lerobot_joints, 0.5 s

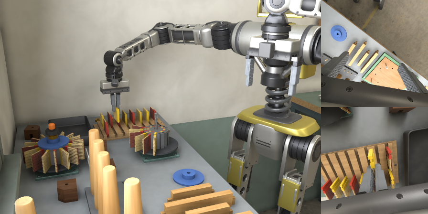R joints 72 85 -86 90 -92 75 -63, 374 -510 127, 0 0 -100, 93 -36 0, 6. L joints 118 46 -95 114 -66 96 -112, 369 164 358, 0 0 -100, 0 100 0, 110. Torso joints 490. Base. Camera 1144 577 585, -65 -69 -32, -73 69 0
{"right_j1.pos": 71.6, "right_j2.pos": 84.6, "right_j3.pos": -86.4, "right_j4.pos": 90.2, "right_j5.pos": -92.1, "right_j6.pos": 75.5, "right_j7.pos": -62.8, "right_grip.pos": 5, "left_j1.pos": 118.2, "left_j2.pos": 46.0, "left_j3.pos": -94.9, "left_j4.pos": 113.7, "left_j5.pos": -65.8, "left_j6.pos": 96.2, "left_j7.pos": -111.7, "left_grip.pos": 100, "t1.pos": 490.0, "forward.pos": 0.0, "left.pos": 0.0, "turn_left.pos": 0.0}

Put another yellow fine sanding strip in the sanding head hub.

{"right_j1.pos": 73.1, "right_j2.pos": 83.8, "right_j3.pos": -82.2, "right_j4.pos": 112.3, "right_j5.pos": -94.9, "right_j6.pos": 82.9, "right_j7.pos": -54.7, "right_grip.pos": 0, "left_j1.pos": 118.2, "left_j2.pos": 46.0, "left_j3.pos": -94.9, "left_j4.pos": 113.7, "left_j5.pos": -65.8, "left_j6.pos": 96.2, "left_j7.pos": -111.7, "left_grip.pos": 100, "t1.pos": 490.0, "forward.pos": 0.0, "left.pos": 0.0, "turn_left.pos": 0.0}
